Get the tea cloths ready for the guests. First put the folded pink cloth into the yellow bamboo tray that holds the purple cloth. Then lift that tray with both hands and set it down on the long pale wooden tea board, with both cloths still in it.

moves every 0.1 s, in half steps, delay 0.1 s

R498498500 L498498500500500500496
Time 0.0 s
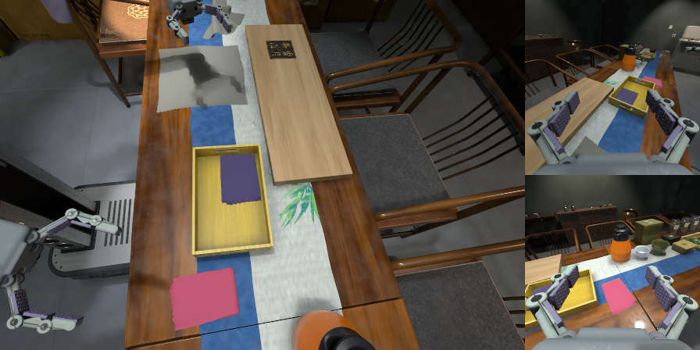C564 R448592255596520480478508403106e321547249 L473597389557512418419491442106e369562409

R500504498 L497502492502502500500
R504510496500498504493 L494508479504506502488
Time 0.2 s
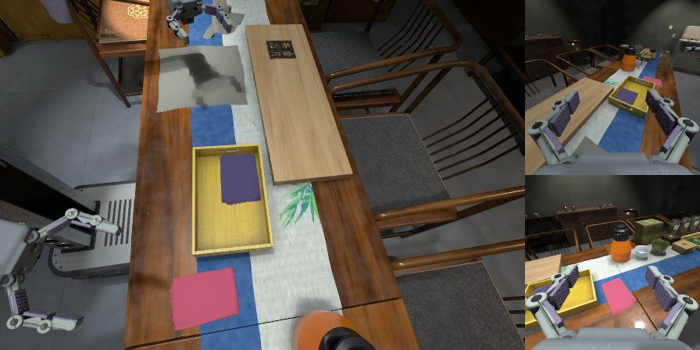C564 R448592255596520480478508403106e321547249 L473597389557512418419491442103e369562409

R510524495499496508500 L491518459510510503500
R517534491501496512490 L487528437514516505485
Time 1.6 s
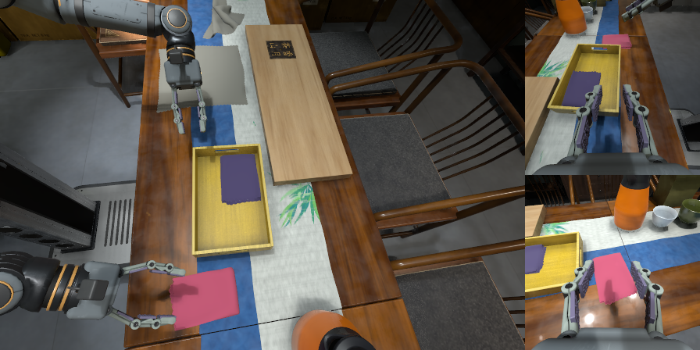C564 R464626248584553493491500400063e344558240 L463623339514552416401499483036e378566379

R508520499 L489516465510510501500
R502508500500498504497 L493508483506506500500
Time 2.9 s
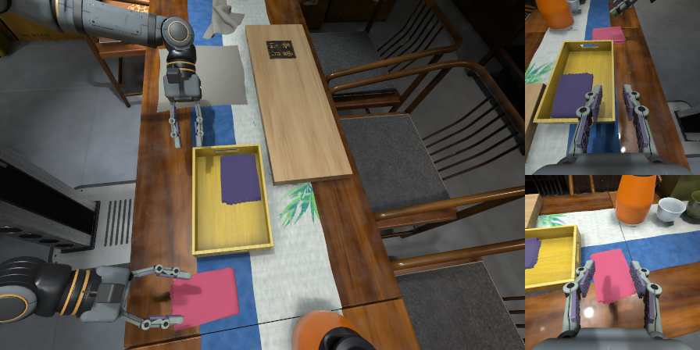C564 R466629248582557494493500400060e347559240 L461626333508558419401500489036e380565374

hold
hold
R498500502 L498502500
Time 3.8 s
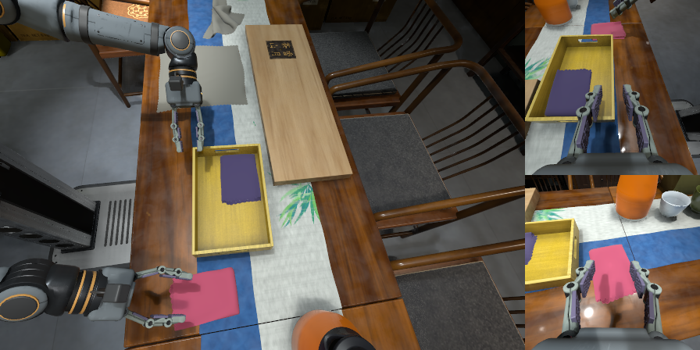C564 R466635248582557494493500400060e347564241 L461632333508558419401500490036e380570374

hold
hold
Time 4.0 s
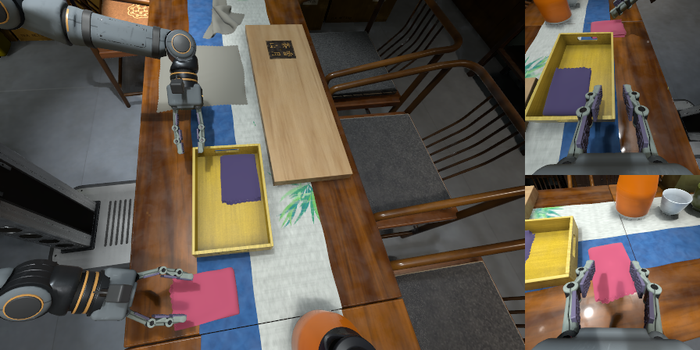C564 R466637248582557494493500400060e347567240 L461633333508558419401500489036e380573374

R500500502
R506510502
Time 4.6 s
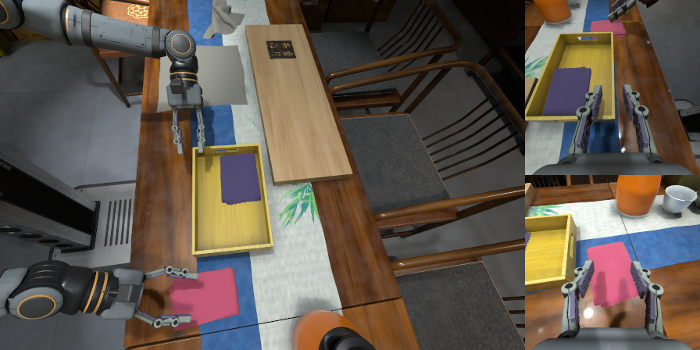C564 R469641248582557494493500400063e350568242 L461633333509558419401500489036e380573374

R530560500
R516548501
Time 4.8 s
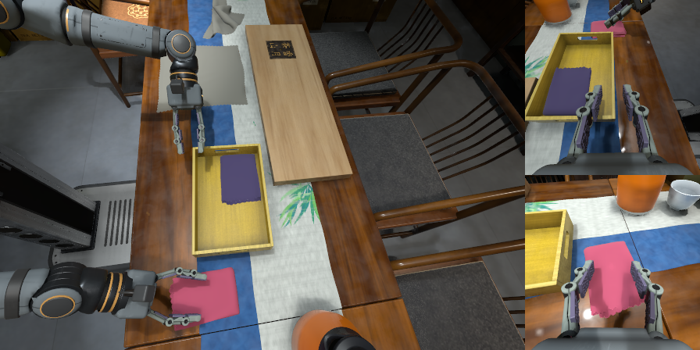C564 R472646248582557494493500400063e355571246 L461633333509558419401500489036e380573374

R504538500500500500487
R496522502 L496498500
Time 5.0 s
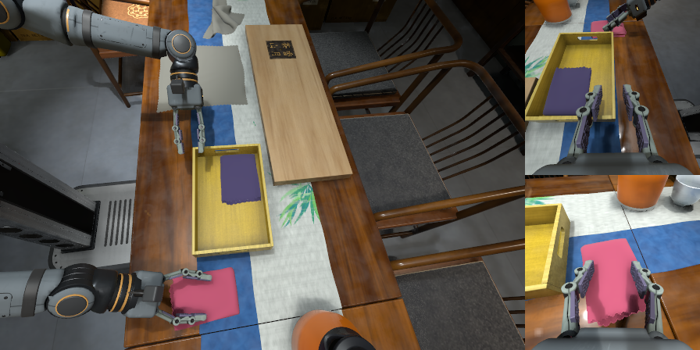C564 R474650248582557494493500400063e359573248 L462633333509558419401500489036e380573374

R494510502500500502490
R492508501500500502490
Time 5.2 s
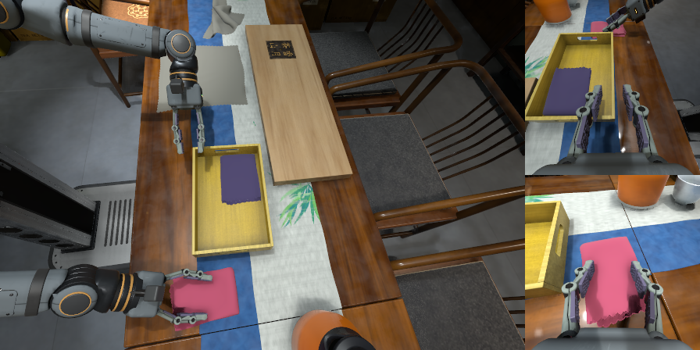C564 R474651248583556494493500400060e360573249 L461633333509558419401500489036e380573374

R494508500500500502490
R494508498500500502490
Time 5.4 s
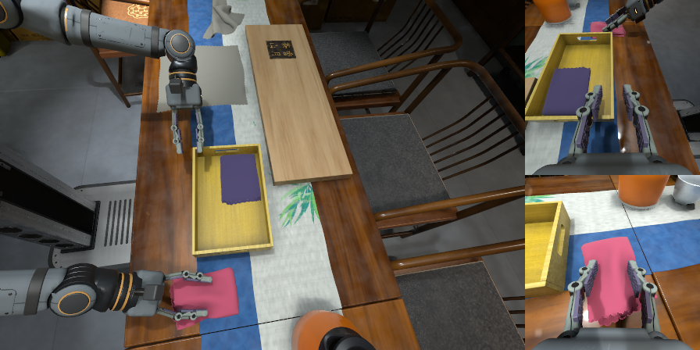C564 R474651248582556495494500400054e360573249 L461633333509557419401500489036e380573374

R494508498502502502490
R494508498500502502490
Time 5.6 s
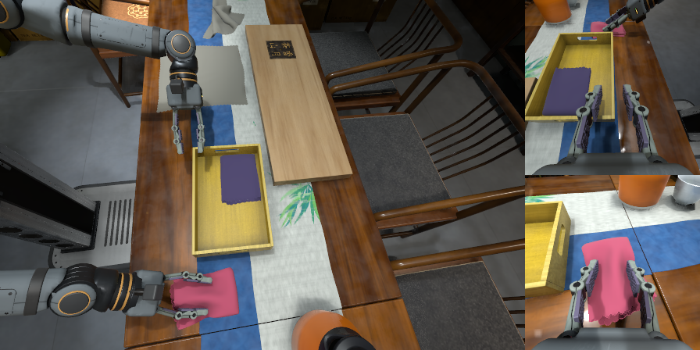C564 R473651248583556495494500400045e359573249 L461633333509557419401500489036e380573374

R494508498500502504490
R494508498500500504490
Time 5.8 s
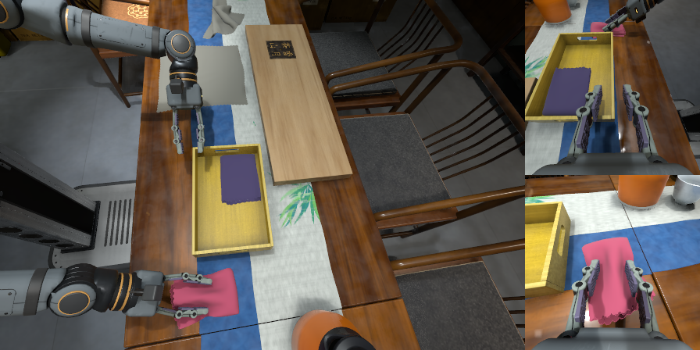C564 R473651248583556495493500400044e359573249 L461633333509557419401500489036e380573374

R494508498500500504490
R494510498500500502490
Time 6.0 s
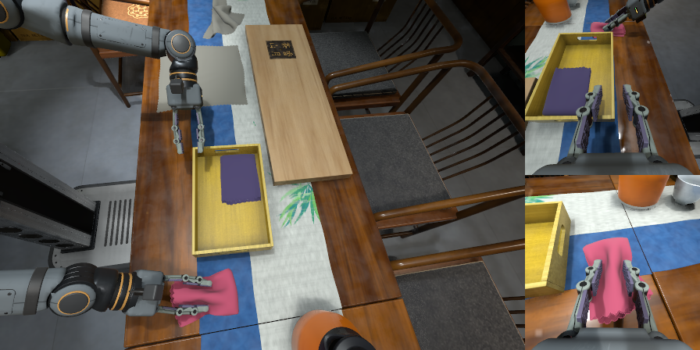C564 R473651248582557495494500400036e359573249 L461633333509557419401500489036e380573374

hold
hold
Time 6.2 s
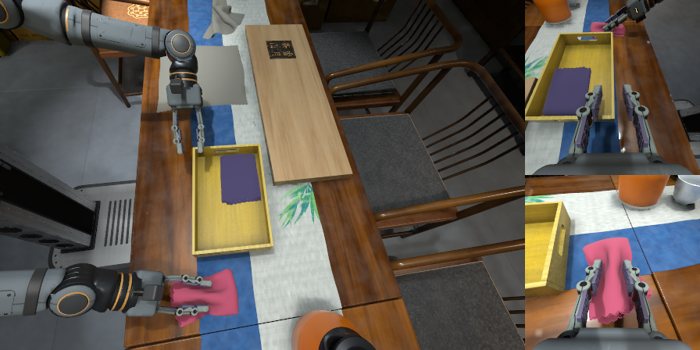C564 R473651248582556495494500400033e359573249 L461633333509557419401500489036e380573374

hold
hold
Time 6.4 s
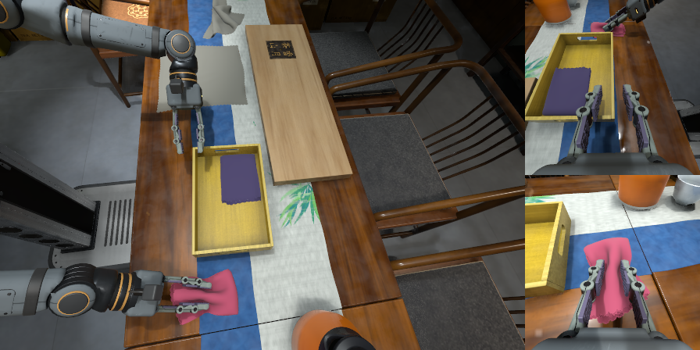C564 R473651248583556495494500400028e359573249 L461633333509557419401500489036e380573374

R496510498500502504490
R496510498500502504490
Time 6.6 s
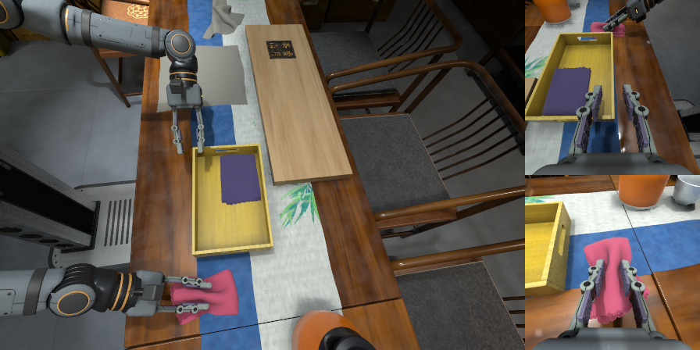C564 R473651248583556495494500400026e359573249 L461633333509557419401500489036e380573374

R496510498500502504490
hold
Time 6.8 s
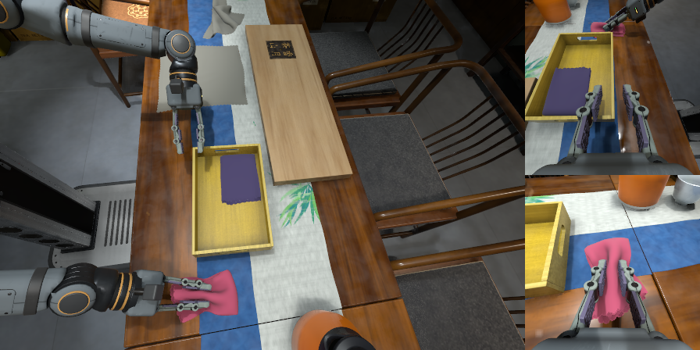C564 R473651248582556495493500400019e359573249 L461633333509557419401500489036e380573374

R494510498500500502500
hold
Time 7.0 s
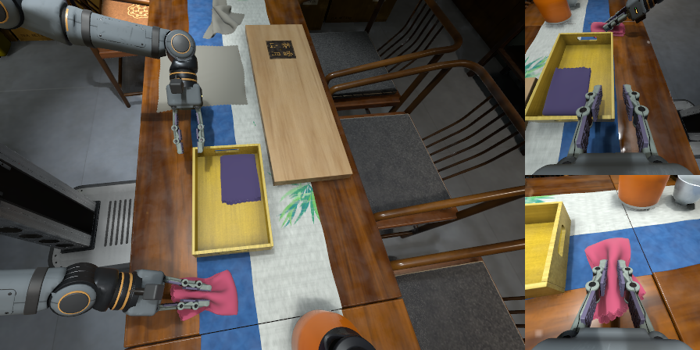C564 R474651248582556495493500400016e359573249 L461633333509557419401500489036e380573374

R494510496500500502492
R494510496500502504492
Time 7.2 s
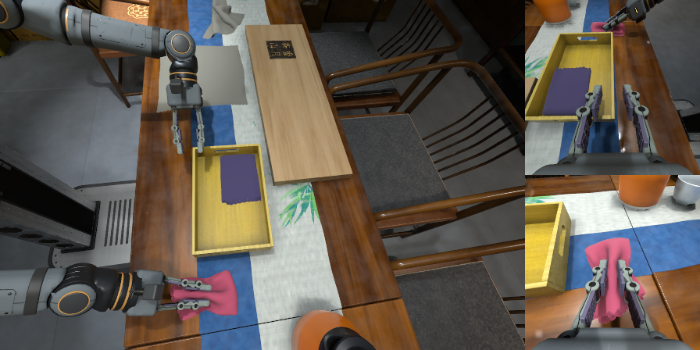C564 R474651248583556495494500400015e359573249 L461633333509557419401500489036e380573374

R494512496500502504493
R494512496500502504493
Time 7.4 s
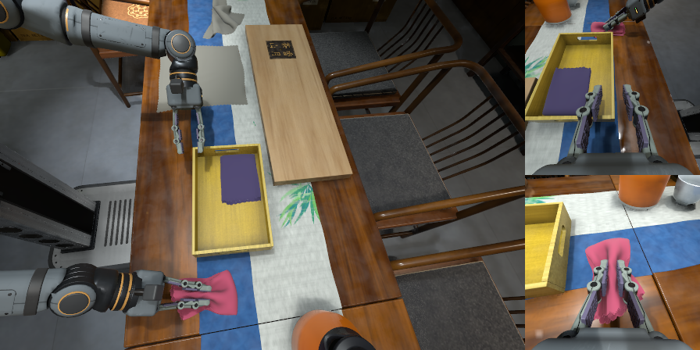C564 R474651248583556495494500400013e359573249 L461633333509557419401500489036e380573374

R494512496500500502493
hold
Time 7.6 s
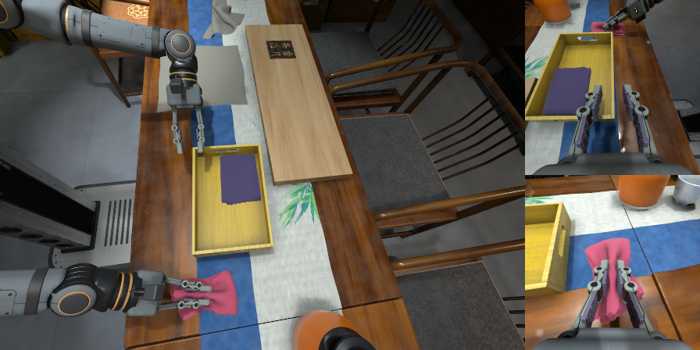C564 R474651248583556495493501400012e360573249 L461633333509557419401500489036e380573374

R494508498
R494498498498502504500
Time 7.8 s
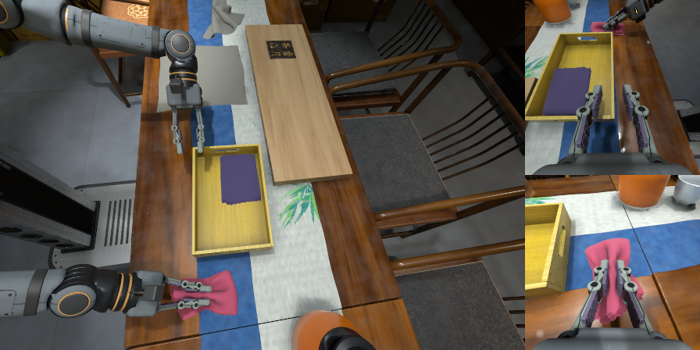C564 R474651248583556495494501400012e360573249 L461633333509557419401500489036e380573374

R494484498
R494460496
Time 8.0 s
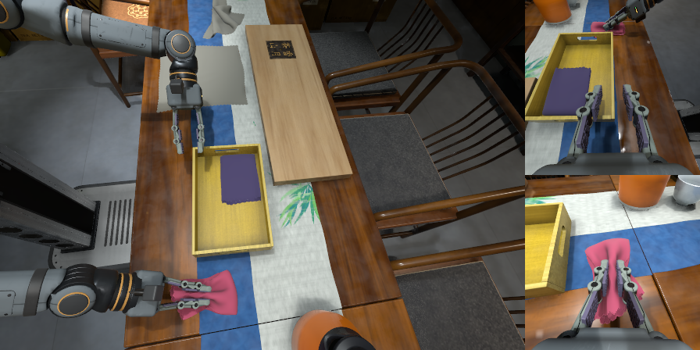C564 R474650248583556495494501400012e359573249 L461633333508557419401500489036e380573374

R494436498
R496418500
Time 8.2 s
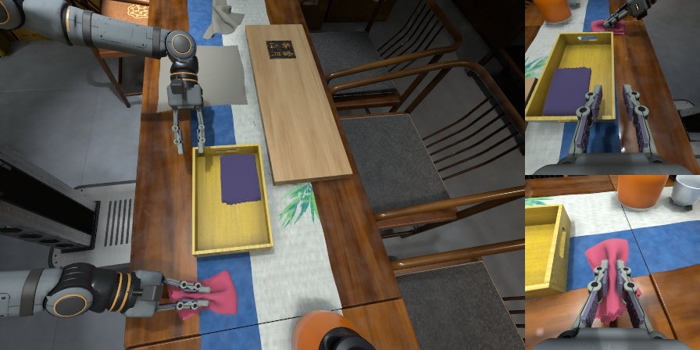C564 R473646247582557494493500400011e357572246 L462633333508558419401500490036e380573374

R498416502
R500428502
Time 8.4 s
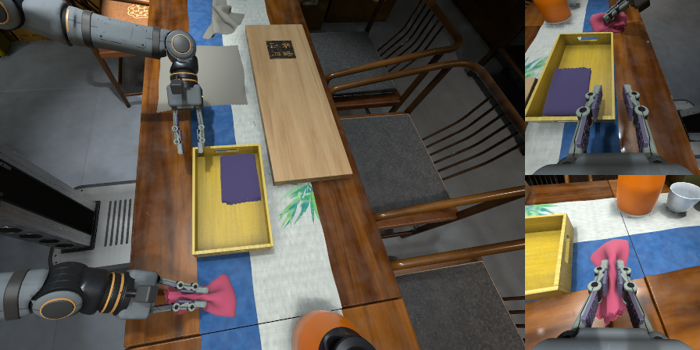C564 R473641247582558494493500400011e355571245 L461633333508558419401500490036e380573374

R500446502
R500468502
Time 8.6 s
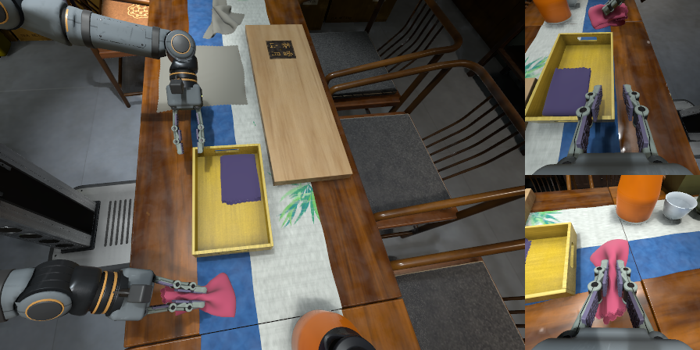C564 R473635248582557494493500400011e353569242 L461633333508557419401500490036e380573374

hold
hold
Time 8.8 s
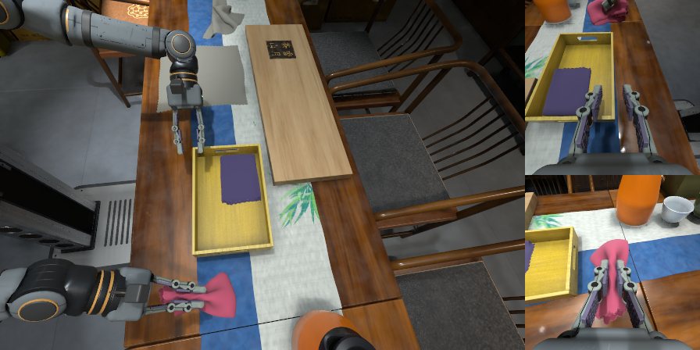C564 R473633248582557494493500400011e352568240 L461633333508558419401500489036e380573374

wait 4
R498498504
R501496514
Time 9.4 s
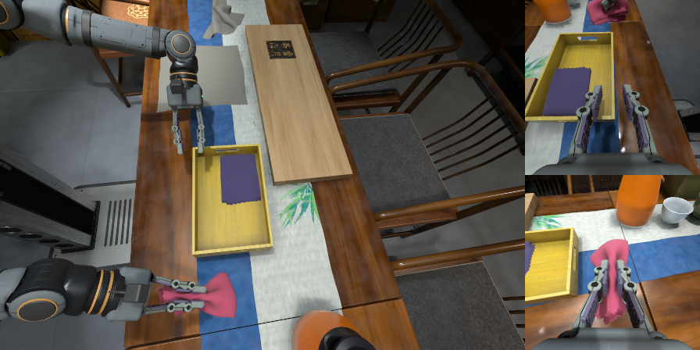C564 R473633248582557494493500400011e352568240 L461633333508558419401500489036e380573374

R508496531500500502500
R514494557
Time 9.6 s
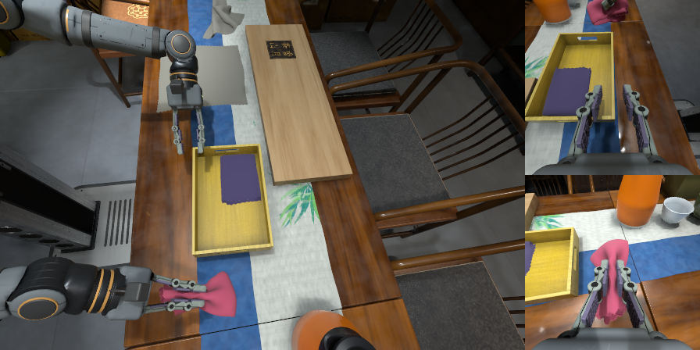C564 R473633248582557494493500400011e352568240 L461633333508558419401500489036e380573374

R522494582502498504500
R526494604502498504500
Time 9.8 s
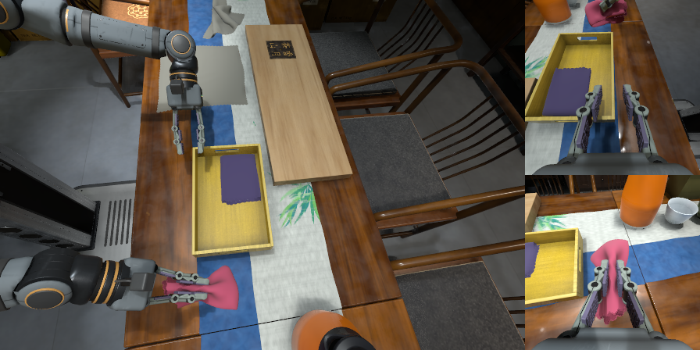C564 R475633253581558494493500400011e353570243 L461633333508558419401500489036e380573374

R531492619502496504500
R532492629502496506500
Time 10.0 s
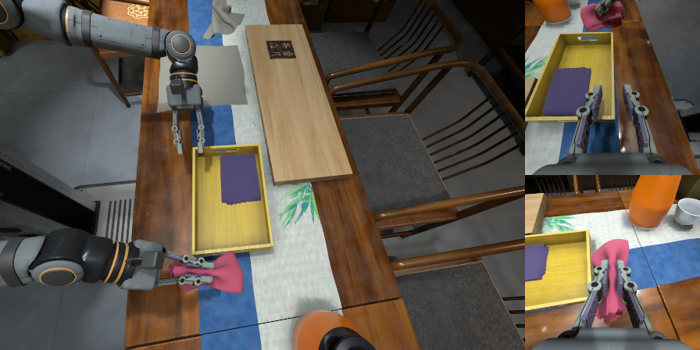C564 R477632261581559495494500400011e354573251 L461633333508558419401500489036e380573374

R534492631500496506500
R534500631502496506500
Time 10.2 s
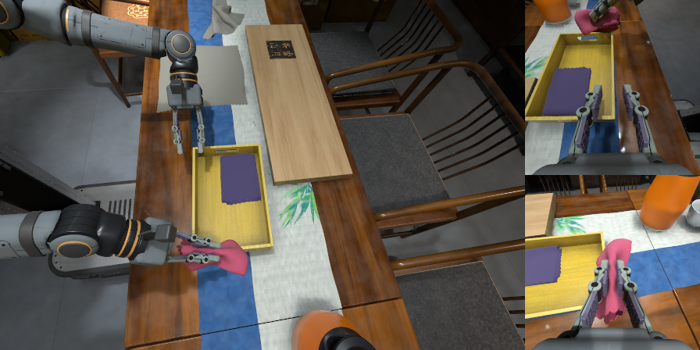C564 R480632271580560495494500400011e356575260 L461633333508558419401500489036e380573374

R533512623502496506500
R525538596
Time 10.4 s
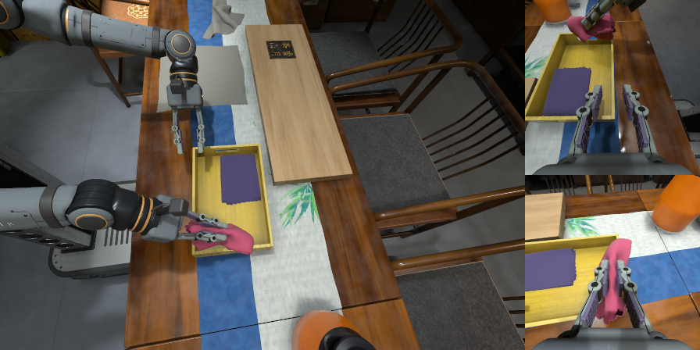C564 R483632282579561496495500400011e359576271 L461633333509558419401500489036e380573373

R515564565
R506580533
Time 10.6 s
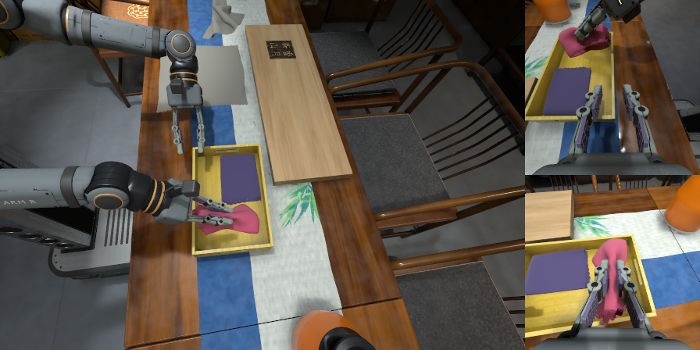C564 R485635290578563497496500400011e363576278 L461633333509558419401500489036e380573373

R501582512
R498568502
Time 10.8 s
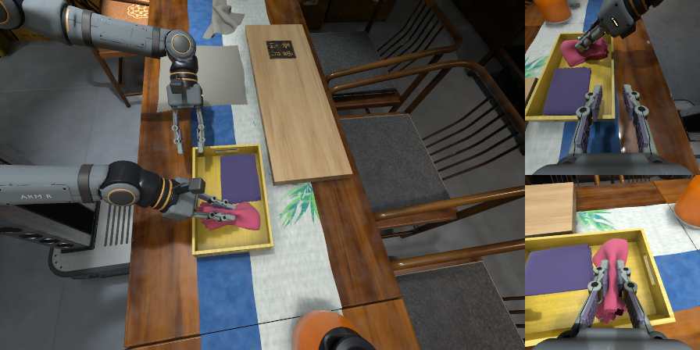C564 R486642293578563497496500400011e366576281 L461633333509558419401500489036e380573373

R496552498500500500515
R496528500
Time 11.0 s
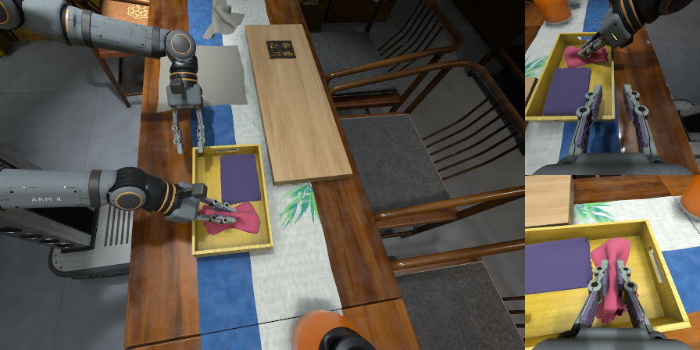C564 R486647293578562497496500400011e369577281 L461633333509558419401500489036e380573373

R494516500500500502500
R492510497
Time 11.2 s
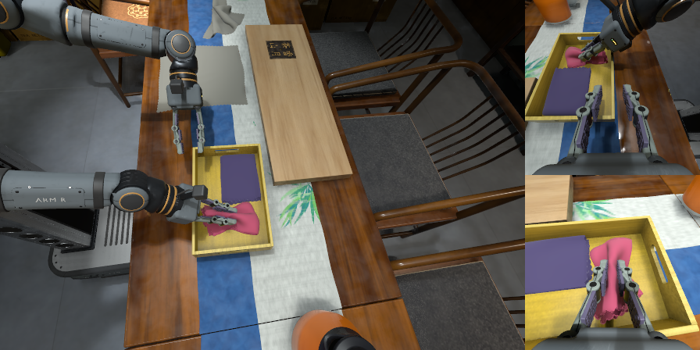C564 R486649293579562497497500400018e370577280 L461633333509557419401500489036e380573373

hold
hold
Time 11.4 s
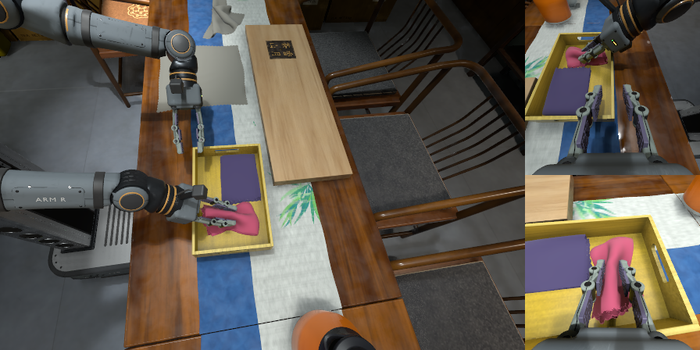C564 R486649293579562497497500400026e371577280 L461633333509557419401500489036e380573374

R494506498500500502518
hold
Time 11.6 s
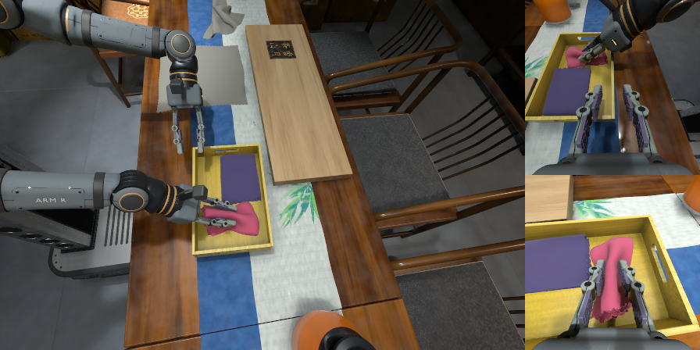C564 R486649293578562498497500400027e370577280 L461633333508557419401500489036e380573374

R496506498
hold
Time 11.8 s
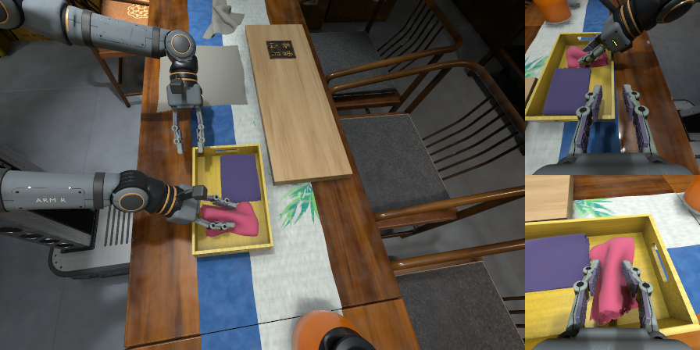C564 R486650293578562498497500400043e370577280 L461633333508557419401500489036e380573374

R498504496500500502511 L498498500
hold
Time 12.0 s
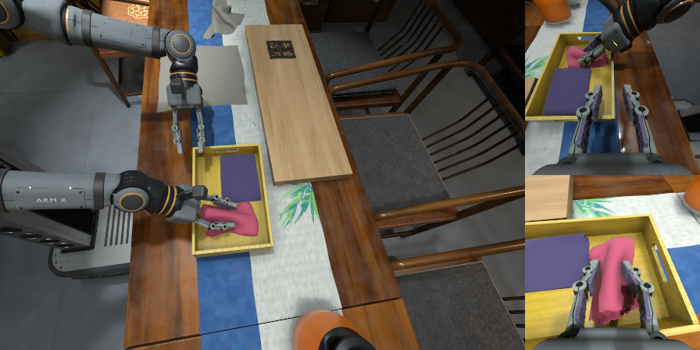C564 R486650293578562498497500400049e371577280 L461633333508557419401500489036e380573374

R498504498
R498504498
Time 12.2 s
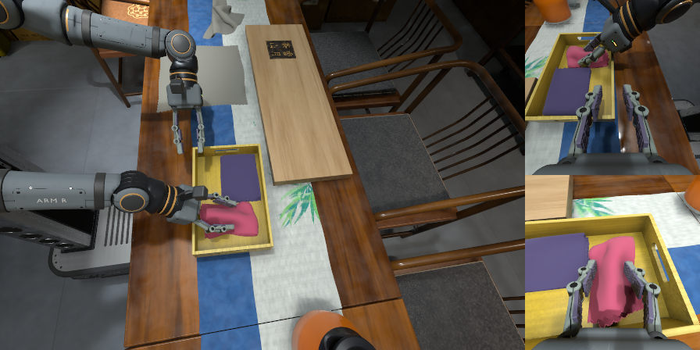C564 R486650293578562498497500400055e371577280 L461633333508557419401500489036e380573374

hold
hold
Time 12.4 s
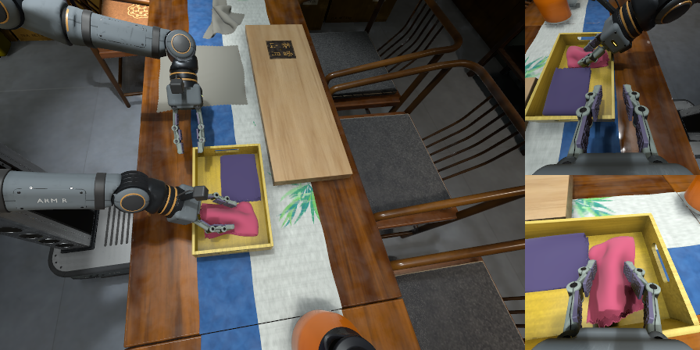C564 R486650293578562497497500400055e371577280 L461633333508557419401500489036e380573374

hold
R494488498
R490472499
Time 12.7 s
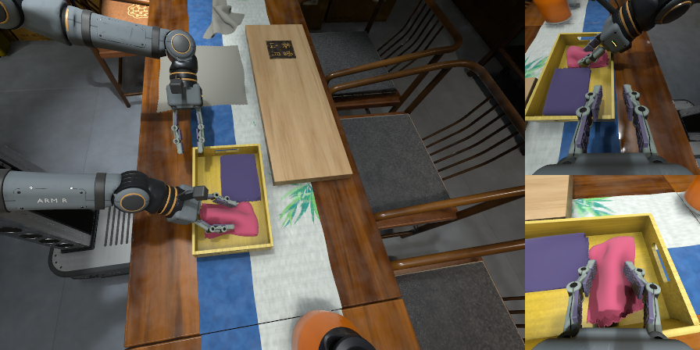C564 R486650293578562497497500400055e371577280 L461633333508557419401500489036e380573374

R482444499502502500500
R478422498506506500497
